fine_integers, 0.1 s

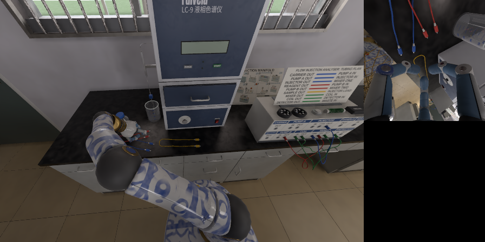R 502 344 143, 35 -39 -85, 58 -63 52, 20, tips 0 -18 132, 16 9 133, -16 9 132. Base. Head -5 47. Camera 19 146 748, 68 -6 -73, -9 -100 0
50191,34407,14298,24401,9515,2610,2002,0,-1797,13249,1554,897,13263,-1585,877,13245,0,0,0,-865,8212

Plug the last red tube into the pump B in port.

50201,34337,14320,24409,9517,2615,1964,0,-1782,13293,1509,862,13249,-1592,884,13239,554,2661,0,-869,8211
